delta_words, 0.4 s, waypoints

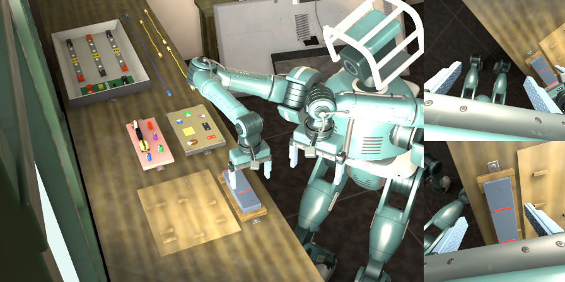R 44 1139 1166, 0 100 0, -94 0 -34, 100. L 200 940 983, 0 100 0, -82 0 57, 110. Base. Camera 1241, -4 64 76, 100 6 0

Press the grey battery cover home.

R right 3 up 20 away 6 tipaway 0 B500500500
